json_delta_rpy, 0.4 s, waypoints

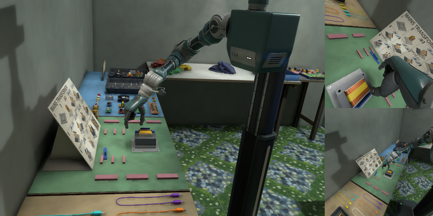R 419 -276 109, -1 0 -100, 99 12 -1, 40, tips 15 9 125, 15 84 125, 6 44 74, -10 40 66, -21 39 60. Base. Camera 898 802 644, -47 -81 -35, -88 48 7

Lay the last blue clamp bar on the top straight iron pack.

{"arm": {"position": {"x": 71.8, "y": 6.5, "z": 0.0}, "rotation": {"roll": 0.4, "pitch": -0.3, "yaw": 29.5}, "thumb": {"thumb_x": 0.0, "thumb_y": 0.6, "thumb_z": 0.0}, "index": {"index_x": 0.0, "index_y": -0.7, "index_z": 0.0}, "middle": {"middle_x": 0.0, "middle_y": 0.0, "middle_z": -0.6}, "ring": {"ring_x": 0.0, "ring_y": 0.1, "ring_z": -0.1}, "little": {"little_x": -0.2, "little_y": 0.5, "little_z": -0.5}}}
